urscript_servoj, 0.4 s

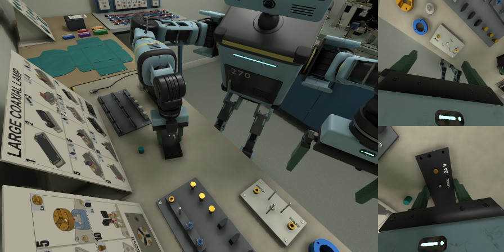R joints 134 25 -103 86 -80 82 12, 573 -123 866, 1 -1 -100, -73 69 -1, 57. L joints 144 32 -92 64 102 -107 33, 617 273 1049, 0 0 -100, 0 -100 0, 110. Torso joints 323. Base. Camera 912 133 1349, -63 -34 -70, -52 85 6
servoj([2.3343, 0.4364, -1.8059, 1.4931, -1.3920, 1.4396, 0.2123]) # right
rq_move(122) # right
servoj([2.5157, 0.5667, -1.6080, 1.1096, 1.7815, -1.8590, 0.5687]) # left
rq_move(0) # left
set_torso([0.323])
set_base([0.000, 0.000, 0.0000])

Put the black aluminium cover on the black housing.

servoj([2.4010, 0.4407, -1.7877, 1.4915, -1.3364, 1.4938, 0.2037]) # right
rq_move(145) # right
servoj([2.5131, 0.5689, -1.6085, 1.1142, 1.7813, -1.8566, 0.5707]) # left
set_torso([0.325])
set_base([0.000, 0.000, -0.0001])
